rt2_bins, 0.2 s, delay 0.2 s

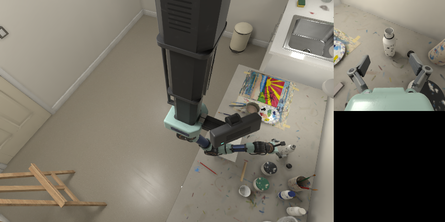R 605 277 134, 71 49 -50, 57 -82 0, 96. Base. Camera 159 -400 1451, -28 40 -87, 89 46 -7

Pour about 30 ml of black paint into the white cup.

0 128 128 128 128 128 128 0 128 128 128
